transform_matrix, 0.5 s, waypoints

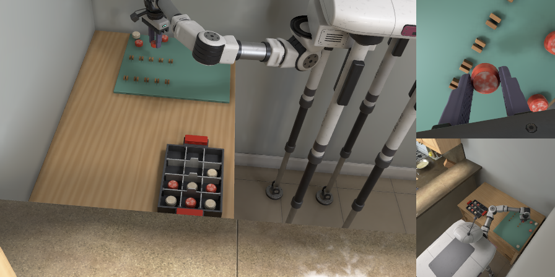R 780 -178 89, 1 0 -100, 69 -72 1, 32. Base. Camera 602 1287 1140, -4 -68 -74, -100 -3 8
matrix: 0.723 0.691 0.013 0.780 0.691 -0.723 0.002 -0.178 0.011 0.007 -1.000 0.089; gripper: 0.032
base: 0.000 0.000 0.000

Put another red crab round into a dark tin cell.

matrix: 0.717 0.697 0.005 0.716 0.697 -0.717 -0.001 0.013 0.003 0.004 -1.000 0.089; gripper: 0.031
